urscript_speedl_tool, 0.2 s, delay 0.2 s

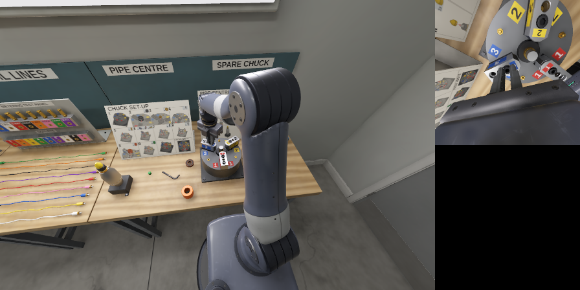R -34 547 479, 0 100 -1, 84 -1 -55, 14. Base. Head -5 50. Camera 699, 0 77 64, 100 0 0

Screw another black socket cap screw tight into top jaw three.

speedl(in_tool([0.001, -0.002, 0.001, -0.02, -0.02, 2.17]), a=5)
rq_move(255)
set_base([0.000, 0.000, 0.00])
set_head([0.00, 0.00])
